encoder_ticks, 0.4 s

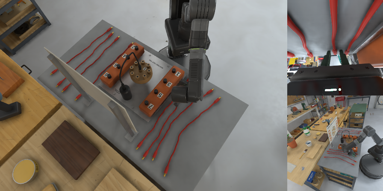R joints 16 52 66 22 102 28, 507 -103 17, -49 51 -70, -73 -69 1, 28. Torso joints 342. Base. Camera 970 -370 981, -43 -2 -90, 17 98 -10
2225,2638,2794,2297,3214,2368,28,342,0,0,2048

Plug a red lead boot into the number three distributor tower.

2226,2640,2794,2297,3213,2367,0,342,0,0,2048
